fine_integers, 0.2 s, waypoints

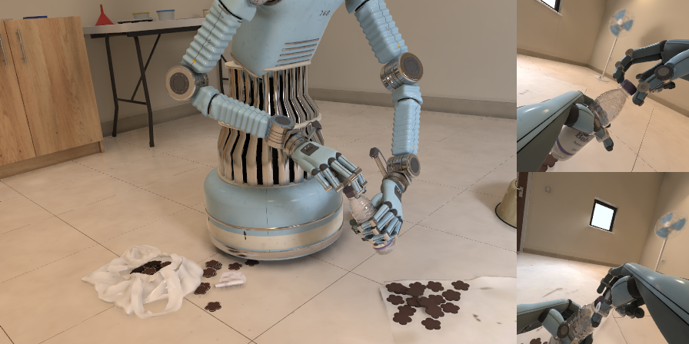R 457 -192 332, 39 32 -86, 88 -41 24, 49, tips 16 56 128, 26 121 128, 7 122 128, -9 63 72, -21 61 63. L 461 -170 228, -58 -63 -52, -75 67 2, 19, tips 16 -63 128, 24 -104 127, 6 -92 128, -11 -109 122, -28 -126 107. Camera 1053 -1039 739, -69 64 -32, 70 71 -7
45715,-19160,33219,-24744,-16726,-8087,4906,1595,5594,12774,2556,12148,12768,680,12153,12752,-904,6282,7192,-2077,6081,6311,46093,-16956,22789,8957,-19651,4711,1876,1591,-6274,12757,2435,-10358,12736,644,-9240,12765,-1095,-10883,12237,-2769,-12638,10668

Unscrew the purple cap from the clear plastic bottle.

45495,-19291,33074,-24701,-16697,-8266,3998,1594,5985,12774,2557,11662,12767,680,11667,12751,-916,6283,7132,-1990,6042,6260,46096,-16973,22803,9004,-19695,4704,308,1672,-7232,12624,2439,-9624,12651,607,-8474,12520,-1101,-10847,12197,-2772,-12618,10673
